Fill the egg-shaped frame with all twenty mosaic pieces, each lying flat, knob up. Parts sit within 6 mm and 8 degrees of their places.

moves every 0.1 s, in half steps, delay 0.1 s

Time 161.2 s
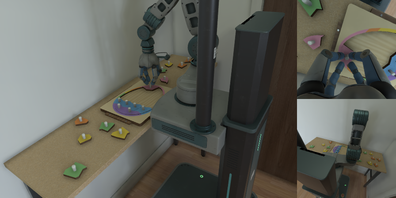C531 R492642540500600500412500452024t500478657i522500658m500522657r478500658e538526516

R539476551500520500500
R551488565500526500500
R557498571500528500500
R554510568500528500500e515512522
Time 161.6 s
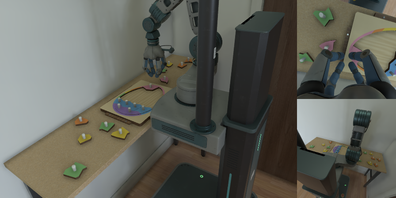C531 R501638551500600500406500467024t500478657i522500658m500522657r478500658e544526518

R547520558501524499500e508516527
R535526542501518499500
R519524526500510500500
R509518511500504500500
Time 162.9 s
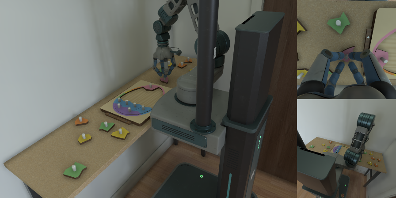C531 R510649563500600500401500483024t500478657i522500658m500522657r478500658e542531526

R500514500
R500508500t500505500i494500500m500496500r505500500
Rt500505500i494500500m500496500r505500500
Rt500505500i494500500m500496500r505500500
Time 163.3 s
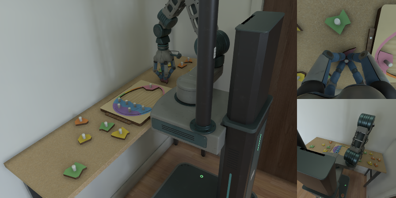C531 R510651563500600500401500483016t500483657i516500658m500518657r483500658e540531528

Rt500505500i497500500m500496500r503500500
Rt500499500i500500499m500498500r500500499
Rt500503498i493500496m500496498r507500497
Rt500506496i488500494m500491495r511500494
R499498499t500509496i485500493m500488494r514500493
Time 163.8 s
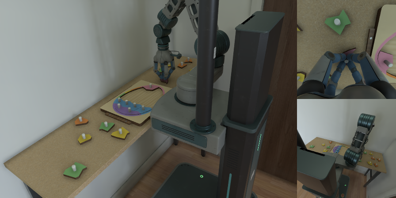C531 R510651563500600500401500483011t500485657i514500658m500515657r485500658e541531527

R499484499t500508496i486500493m500489494
R499470499
R497458489500498500500
R492454476500494500500
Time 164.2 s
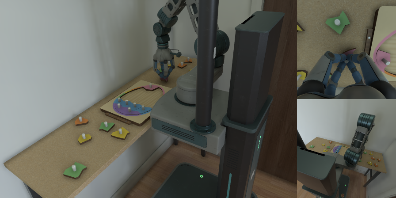C531 R510647563500600500401500483009t500486657i513500658m500514657r485500658e543529524

R483456451500488500500
R477462428500482500500
R472476407500478500500
R469492399499476499500
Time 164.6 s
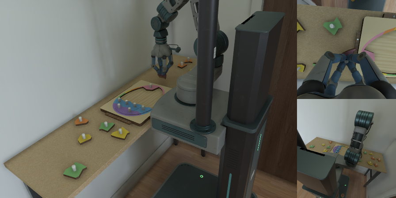C531 R506638551500600501404500473009t500486657i513500658m500514657r485500658e548525514

R471506403499476499500
R473514416499478499500e498504482
R480524440499484501500e488508489
R491530461499492501500e480508498
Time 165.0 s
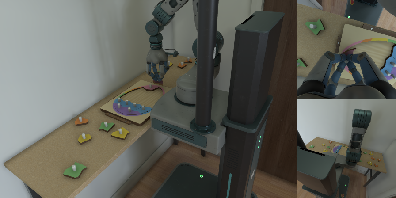C531 R501639533501600501409501459009t500486657i513500658m500514657r485500658e548525510

R494528483e480506503
R496522496e486508503
R500514500e492506500
R501508501e496504499
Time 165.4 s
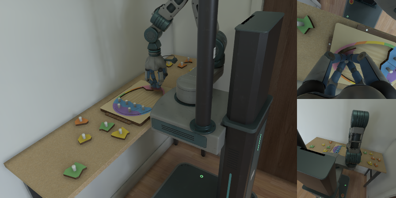C531 R499645528500600500410500456009t500486657i513500658m500514657r485500658e544527510

R500504500500498500500
R500502500
hold
hold
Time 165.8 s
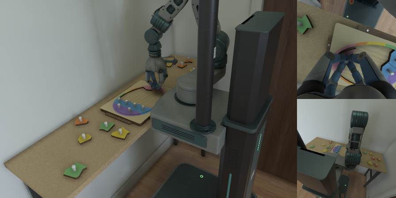C531 R499646528500600500411500455009t500486657i513500658m500514657r485500658e544527510

R500504500
R500510500
R500514500
R501512499
R503508503
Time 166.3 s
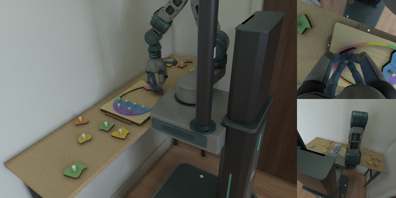C531 R499648528500600500411500455009t500486657i513500658m500514657r485500658e542528511

R503504506
R504502507
R504502507t500505498i490500495m500492496r510500496
Rt500502499i496500498m500497498r503500498
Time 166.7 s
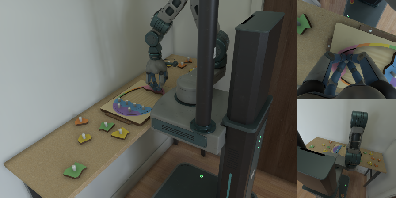C531 R500649529500600500411500455009t500486657i513500658m500514657r485500658e541528511

R501500501t500499500i501500500m500501500r499500500
Rt500497500i503500500m500503500r497500500
Rt500495500i505500500m500505500r495500500
Rt500493500i509500499m500507500r494500499
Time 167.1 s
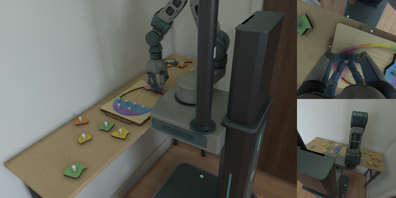C531 R500649529500600500411500455014t500484657i515500658m500517657r483500658e542528511

Rt500495500i506500499m500504500
Rt500498500r498500500
hold
hold
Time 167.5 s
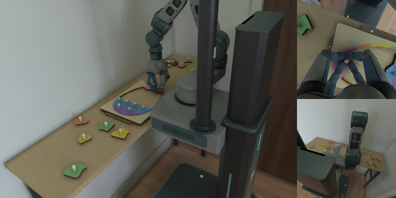C531 R500649529500600500411500455024t500479657i522500657m500522657r478500657e542528511

R500482500
R501464501
R510456510500498500500
R520460522
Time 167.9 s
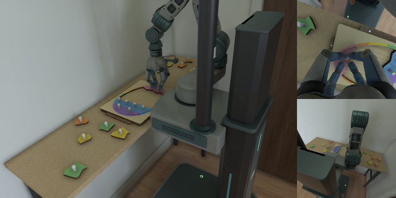C531 R501643530500600500411500454024t500479657i522500657m500522657r478500658e547526509

R539468543500494500500
R558478561500490500500
R574490576500488500500
R583498587500488500500
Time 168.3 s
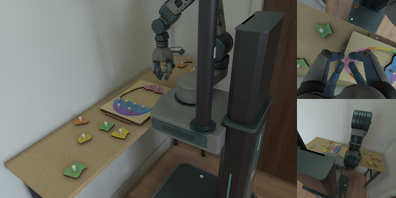C531 R510638540500600500414500450024t500479657i522500657m500522657r478500658e553525508

R587500591500488500500
R587500591501486499500
R587500591501486499500
R586500593501486499500e521520536
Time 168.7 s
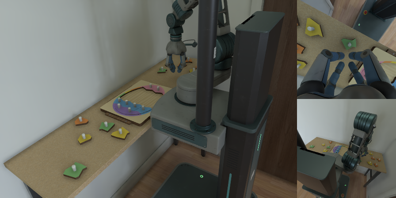C531 R529638559500600500419499442024t500479657i522500657m500522657r478500658e558526512

R587500591501486499500
R588500590501486499500
R586500593503486500500
R584502591503488500500
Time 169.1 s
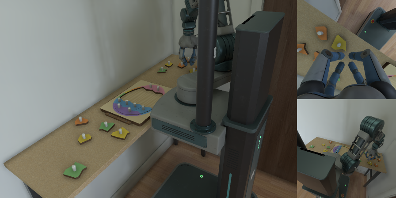C531 R550638581500600499426499433024t500479657i522500657m500522657r478500658e563532524

R577510582501488499500
R564520569501490499500
R545526551501492499500
R528524532
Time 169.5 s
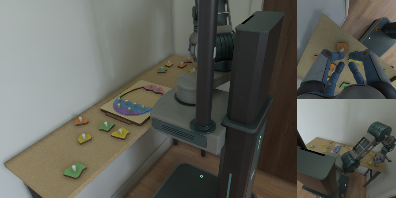C531 R564642596500600499431499427024t500479657i522500657m500522657r478500658e568538536

R510518515503498500500
R502512504
R499506499
hold
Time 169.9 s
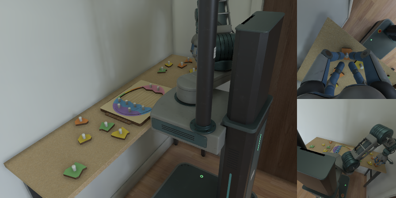C531 R566645598500600500432500427024t500479657i522500657m500522657r478500658e568540538

hold
hold
R500514500
R500528500
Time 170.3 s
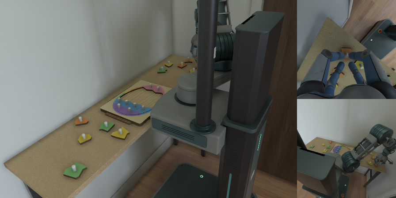C531 R566646598500600500432500427024t500479657i522500657m500522657r478500658e568540538

R499530499
R500522500t500505500i496500500m500496500r505500500
R501516499
R500510500t500505500i496500500m500496500r505500500
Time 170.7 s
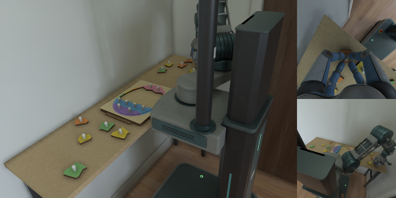C531 R566651598500600500432500427020t500481657i520500657m500520657r480500658e568542540

Rt500505500i496500500m500496500r506500500
Rt500505500i496500500m500496500r505500500
Rt500505500i496500500m500496500r506500500
Rt500501499i499500499m500499499r502500499
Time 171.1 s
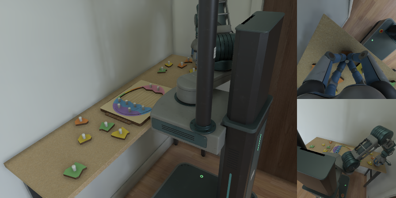C531 R566651598500600500432500427011t500487658i516500658m500516658r486500658e568542541

Rt500504497i495500497m500494497r506500496
Rt500507496i490500495m500489495r510500494
R500498500t500508496i488500494m500487494r512500493
R500484500
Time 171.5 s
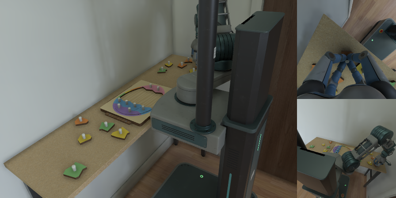C531 R566651598500600500432500427009t500487657i515500657m500515657r487500657e568542541

R499468499
R493458490500506500500
R483454478499514499500
R464456457500526500500e492472451
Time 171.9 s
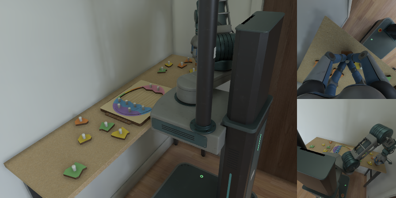C531 R564643596500600500428500430009t500488657i515500657m500515657r488500657e567538536

R448462436500538500500
R437476418500550500500
R427490408499556501500
R423498404499558501500
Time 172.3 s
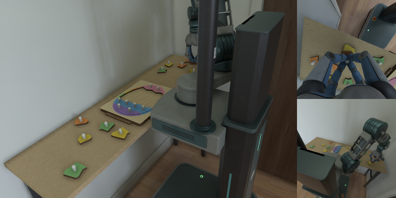C531 R551638580500600501409501458009t500488657i515500657m500515657r488500657e564530522

R423498404497560500500
R423500404497560500500
R423500404499558501500
R423500404499558501500
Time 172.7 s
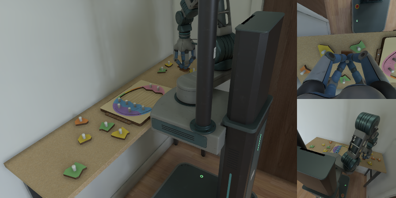C531 R535638559500600501400500501009t500488657i515500657m500515657r488500657e561526510

R423500404499560501500
R421500406497560500500
R423500404499558501500e495504476
R421500403499558501500e490506479
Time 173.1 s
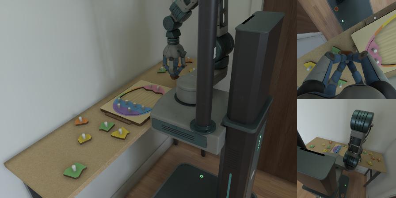C531 R519638540501600501409500542009t500488657i515500657m500515657r488500657e560524504

R421502397497560503500m501488493r510500495e478506485
R424508411497554503500
R437516426499546501500
R458524446499532501500
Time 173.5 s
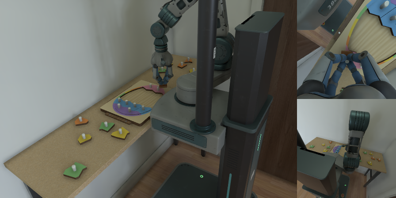C531 R504639521501600501433500574009t500488657i515500657m500515657r487500657e554525502

R474530467499520501500
R486528486
R496522496
R499514499499500501500
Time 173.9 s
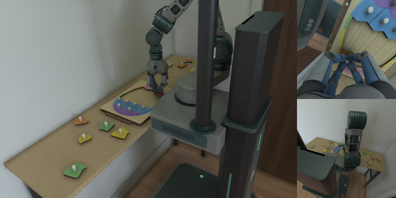C531 R501645516500600501440500580009t500488657i515500657m500515657r487500657e548527504

R500508500
hold
hold
hold
R500506500500502500500
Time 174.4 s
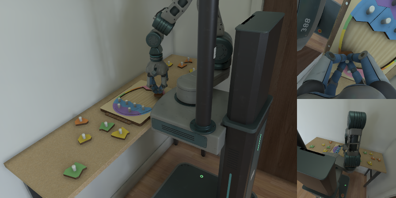C531 R501646516500600500440500580009t500488657i515500657m500515657r487500657e547527504

R500512500500504500500
R500514500
R499510501
R501508501
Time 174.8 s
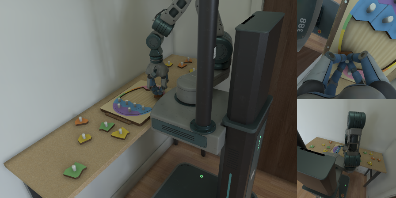C531 R501649516500600500442500581009t500488657i515500657m500515657r487500657e545528504

R503504503
R503502503m501488494
R503500503t500505498i491500496m501491496r507500497
Rt500502499i497500499m500497499r502500499
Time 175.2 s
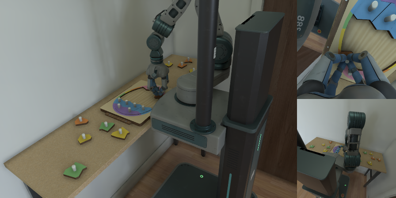C531 R501649517500600500441500581009t500487657i515500657m500515657r487500657e545528505

R501500501t500499500i501500500m500501500r499500500
Rt500497500i503500500m500503500r497500500
Rt500495500i505500500m500505500r495500500
Rt500492500i507500500m500507500r493500500
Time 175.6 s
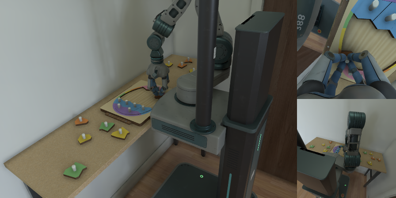C531 R501649517500600500442500581015t500484657i518500657m500518657r484500657e545528505

Rt500494500i503500500m500503500
Rt500497500
hold
hold
R500482500
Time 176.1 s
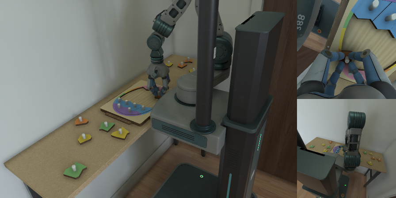C531 R501649517500600500442500581024t500479657i522500657m500522657r479500657e545528505

R501464501
R506456511
R512460525
R524470550
